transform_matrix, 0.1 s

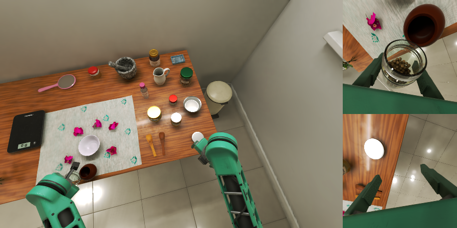R 295 -147 98, 0 1 -100, -75 -66 -1, 104. L 189 462 69, -1 43 -90, -60 -72 -33, 70. Base. Camera 256 -2 738, 36 -1 -93, -3 -100 0
right matrix: 0.662 -0.749 0.000 0.295 -0.749 -0.662 0.011 -0.147 -0.008 -0.008 -1.000 0.098; gripper: 0.104
left matrix: 0.796 -0.605 -0.010 0.189 -0.544 -0.723 0.425 0.462 -0.265 -0.333 -0.905 0.069; gripper: 0.070
base: 0.000 0.000 0.000

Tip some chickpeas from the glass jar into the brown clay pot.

right matrix: 0.662 -0.749 0.001 0.296 -0.749 -0.662 0.011 -0.146 -0.008 -0.008 -1.000 0.099
left matrix: 0.766 -0.636 -0.093 0.190 -0.515 -0.693 0.505 0.461 -0.385 -0.339 -0.858 0.072; gripper: 0.061
